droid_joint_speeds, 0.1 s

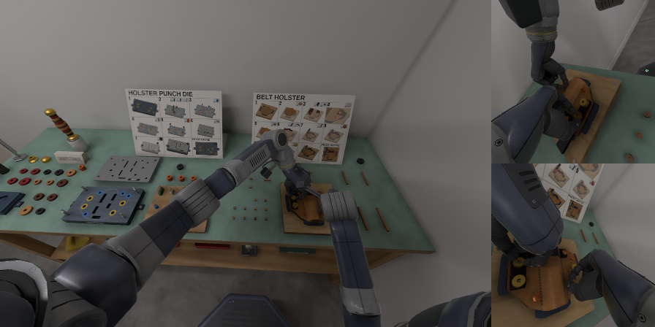R joints 65 8 -72 115 -18 -89 42, 436 -254 49, 1 1 -100, 80 -60 0, 0, tips 18 41 123, 16 58 124, 7 44 65, -10 42 58, -22 41 53. L joints -19 62 -39 33 71 -83 -83, 490 -156 50, 1 -1 -100, 49 87 0, 1, tips 16 -37 123, 15 -62 124, 7 -44 65, -9 -41 57, -21 -41 52. Torso joints 600. Base. Head 3 48. Camera 114 5 639, 67 3 -75, 5 -100 0

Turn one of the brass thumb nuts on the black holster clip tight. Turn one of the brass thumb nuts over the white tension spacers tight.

[0.04, -0.05, -0.02, 0.01, -0.03, 0.06, -0.09, 1.00, 0.014, 0.010, 0.001, 0.004, -0.014, -0.002, 0.000, 0.003, -0.010, 0.000, 0.000, 0.000, -0.005, -0.001, -0.013, 0.00, 0.00, 0.00, 0.00, 0.00, -0.01, 0.04, 1.00, 0.002, 0.039, 0.012, -0.009, -0.063, 0.023, 0.000, 0.000, 0.000, 0.000, 0.000, 0.000, 0.000, 0.000, 0.000, 0.000, 0.000, 0.000, 0.00, 0.00, 0.00]
